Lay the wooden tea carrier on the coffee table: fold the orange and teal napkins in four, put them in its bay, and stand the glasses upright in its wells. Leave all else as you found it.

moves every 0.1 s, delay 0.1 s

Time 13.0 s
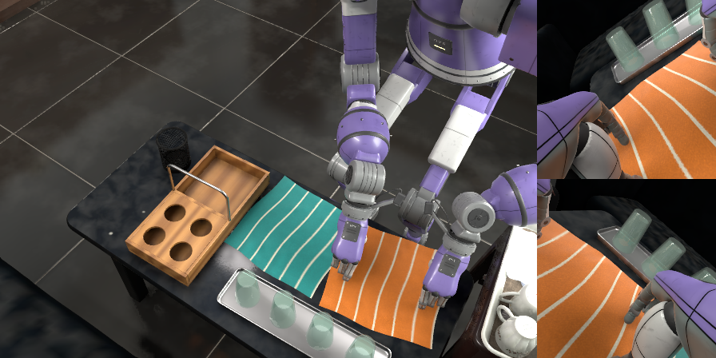C552 R548759390500600500467500406028t515516624i515575625m506543574r490540566e557699487 L589758372500600500546500589025t515481625i515426626m506457574r490459566e669680406

Rt500505500i500496500 Lt500495500i500506500
R500505501t500505500i500496500 Lt500494500i500507500
Rt500505500i500496500 Lt500494500i500507500
Ri500495500 Lt501494500i501508500
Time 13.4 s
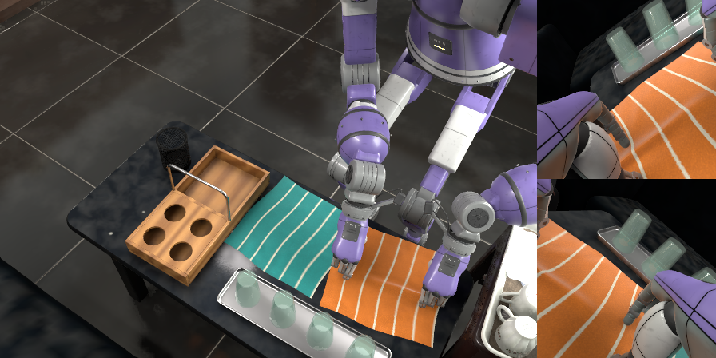C552 R548758390500600500467500406024t515518624i515572625m506543574r490540566e557699487 L589758372500600500546500589019t514477625i515430626m506457574r490459566e669680406

Rt501506500i500495500 L502505501t501494499i501509499
Ri500495500 Lt500494499i501510499
Rt501506500i500494500 Lt500495500i501510499
Rt500506500i500494500
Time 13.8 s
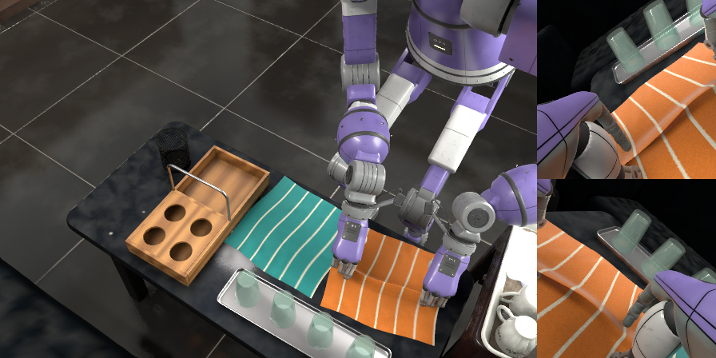C552 R548758390500600500467500406020t515521625i515570626m506543574r490540566e557699487 L589758372499600499546501589009t515470624i515436626m506457574r490459566e669680406

Rt500506500i500493500 Lt500497500i501508499
Rt500506500i501492500 Lt500495500i501508500
Rt500506500i501491499 Li501506500
Rt500505500i501489499 Lt500495500i501508499
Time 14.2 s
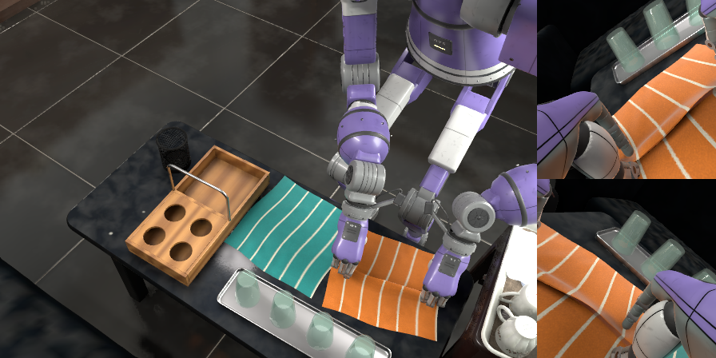C552 R548758389500600499467499406012t515527625i515567627m506543574r490540566e557699487 L589758372499600499546501589001t515466624i516443626m506457574r490459566e669680406

Rt500505500i501489499 Lt500495500i501509498
Rt500506500i501490499 Lt500497500
Rt500506500i501490499 Lt501494498i501509497m500500499r500500499
Rt500506500i501490498 L502504500t502487495i503515494m500500497r500500497
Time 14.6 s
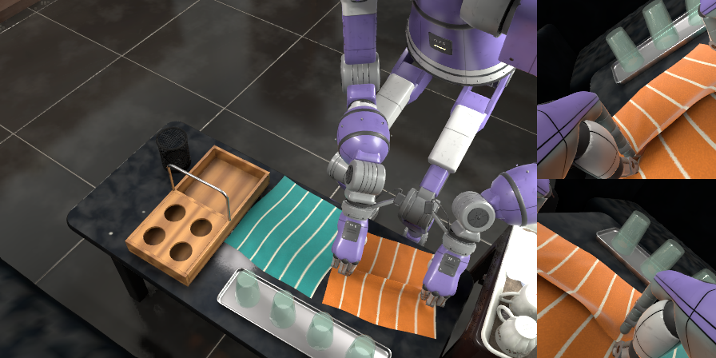C552 R548758390500600498467499406003t515534625i515560627m506543574r490540566e557699487 L589758372499600500546500589000t514462625i516448626m506457574r490459566e669680406

Rt500506500i501490498 Lt503482493i504519492
Rt500506499i501494498 Li503519492m500500497r500500497
Rt500507500 L501504501m500500497r500500497
R499505502t501510497i501494498m500500499r500500499 Lm500500497
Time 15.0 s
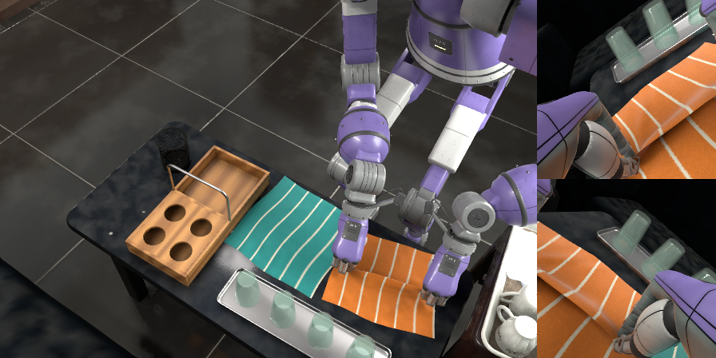C552 R548758390500600499467500406000t515538625i517550625m506543574r490540566e557699487 L589758372500600500546500589000t514463625i517449625m506457571r490459563e669680406

R499505502t502517494i502488495m500500497r500500497 L501505501t502481494m500500497r500500497
Rt502522492i503483492 Lm500500497
Rm500500497r500500497 Lm500500497r500499497
Rm500500497r500500497 L501505500m500500497
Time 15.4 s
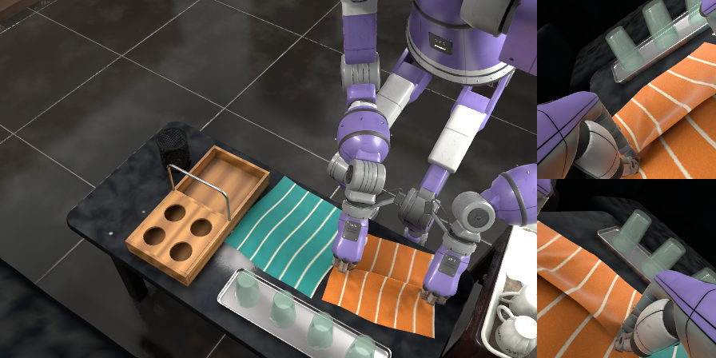C552 R548758390500600500467500406000t514540625i517549625m506543572r490540564e557699487 L589758372500600500546500589000t514462625i517449626m506457567r490459559e669680406

Rm500500497 Lm500500497r499499498
Rm500500497r500500497 Lm500499498r499499498
Rm500500497r500501497
R499499501m500500497e495500501 L501500500m500499499r500499499
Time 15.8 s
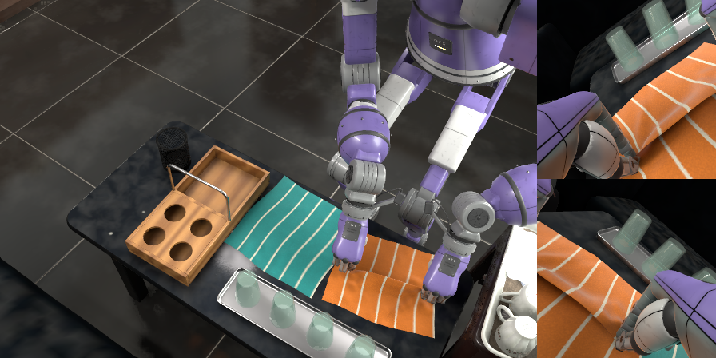C552 R548758390500600500467500406000t514541625i518549625m506543568r490540561e557699487 L589758372500600500546500589000t514462625i517449626m506456564r490458557e669680406

R499491501m500500497r500501497e489501502 L501491500
R500483500m500500497e485502502 L500484500
R500482501m500501498r500501498e483502502 L500482500
R500485500m500501498r500501499e485501500 L500484500
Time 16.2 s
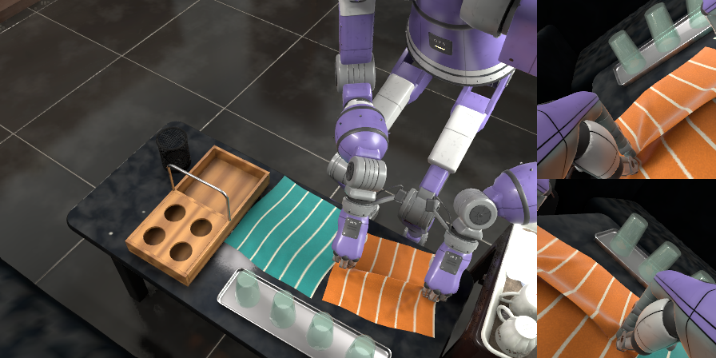C552 R548755390500600500467500406000t513541625i518549625m506543565r490541557e554700488 L589755372500600500546500589000t514462625i517449626m506455563r490457556e671678405

R500487499m500501499r500501499e488500499 L500487500
R500491500t503513495i501491496r500501500e493500499 L500492500
Rm500500501r500500501
Rt503514495i501489496m500500502
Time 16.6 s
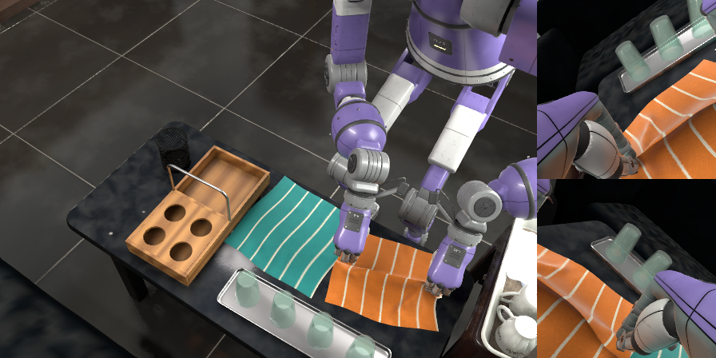C552 R548749390500600500467500406000t513541625i518550625m506545563r490543556e549700488 L589749372500600500546500589000t514462625i517449626m506455563r490457556e672676404

Rt502509497i500492497m500501499r500501498 L500500500
Rt502505498i500496498m501500500r500500499
Rt501502499i501500500m500499503r500499503
Rt502502499i500503501m500498507r500498507
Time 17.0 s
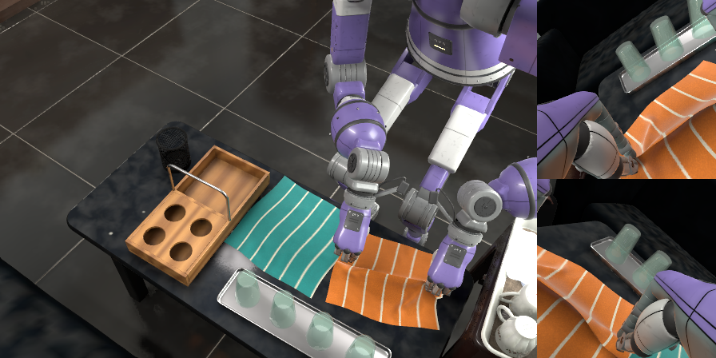C552 R548749390500600500467500406000t513540625i517549625m506545563r490543555e548700488 L589749372500600500546500589000t514462625i517449625m506455563r490457556e672676404

Rm500499507r500498507
Rt501503499m500500506r500499505
Rt501506498i500498499m500500503
Rt501507498m500501500r500500501
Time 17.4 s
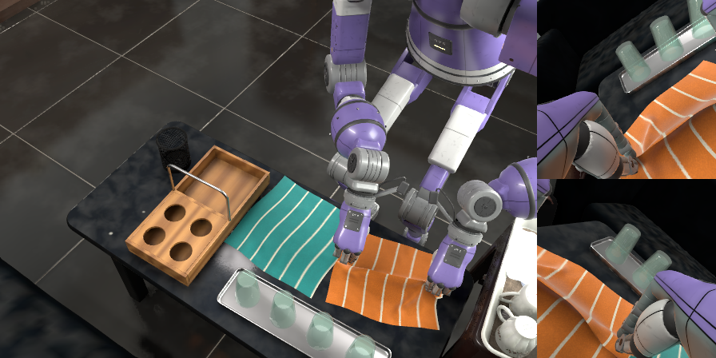C552 R548749390500600500467500406000t514539625i517551626m506543571r490541563e549700488 L589749372500600500546500589000t514462625i517449625m506455563r490457556e672676404

Rt501505498m500500499r500500499
Rt501503499i500502500r501500500
Rm500500501r500500501
Rm500500502
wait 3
